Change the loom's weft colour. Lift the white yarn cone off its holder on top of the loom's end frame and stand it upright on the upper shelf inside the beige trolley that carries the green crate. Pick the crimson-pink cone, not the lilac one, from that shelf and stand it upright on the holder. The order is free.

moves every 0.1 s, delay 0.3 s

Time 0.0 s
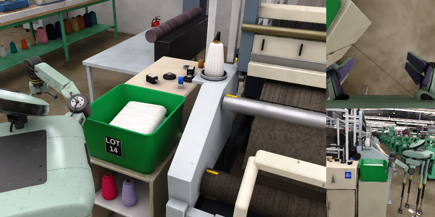C529 R339694602500600500406500466120e405664549

hold
R500497500
R500491500e500491500
R500482500e500482500
R500475500e499476500
R500474500e498477500
R500476500e499477500
R500479500e500478500
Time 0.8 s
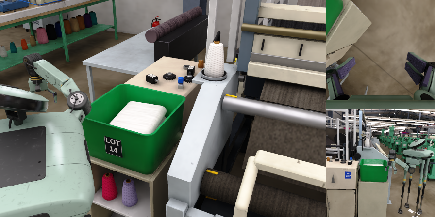C529 R339689602500600500406500466120e405660549

R500480500e500479500
R500483500e501481501
R500490500e502486501
hold
hold
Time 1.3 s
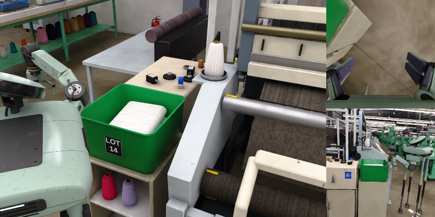C529 R339677602500600500406500466120e404649549

hold
hold
R513492497506505505500
R526485494512510510500
R539478492517514513500e561510470
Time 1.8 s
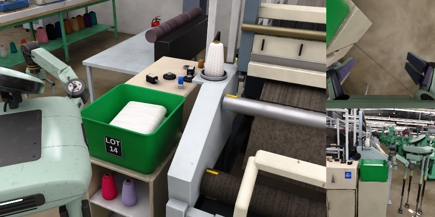C529 R339675602500600500406500466120e405645549

R541476491519516515500e562517466
R545474492520517516500e561517458
R545472491519517516500
R545471492519517516500
R545473493518517516500
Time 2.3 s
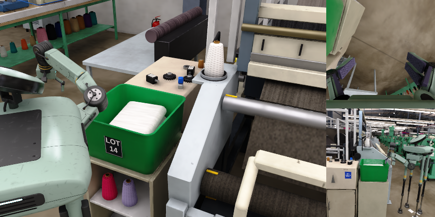C529 R354666599483595527402486485120e428648538

R545474493517517517500
R545475494517516517500
R545475495518516518500e527527454
R544477497517515519500e523529455
R545478497517515520500e518535463
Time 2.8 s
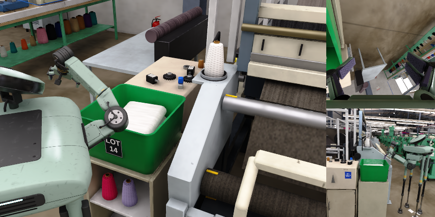C529 R378652595471572563409458506120e453659514

R545479499516514520500e514539471
R545479500516514521500
R544480501516513522500
R544481502516512523500
R546481502515512524500
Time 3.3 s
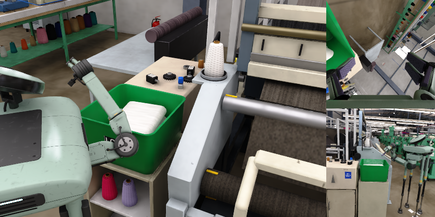C529 R402640594472538588433427511120e464676493

R547481499514512524500
R548480497513512524500
R550481495513512525500
R552481492512512525488
R554483488511512526500
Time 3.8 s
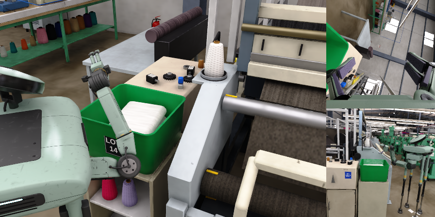C529 R426630594484504599471404499120e466696486

R555484485510512526500
R555486483509512525500
R554488481509511524500
R553490479509510524500
R554492478508510524500
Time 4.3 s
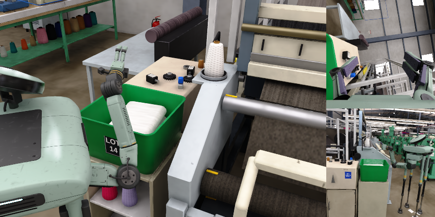C529 R454620589509483598516403482108e465708484

R553493478508509523500
R555493478509509523500
R554494479509508522500
R555495478509507522500
R553495477509507521500
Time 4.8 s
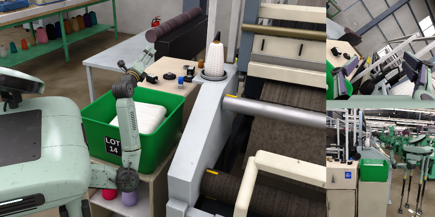C529 R482616578533478592550421463108e464712485

R553496477508507521500
R555496479508506521500
R554497482509506520500
R548498488508505517500
R539499494506504514500
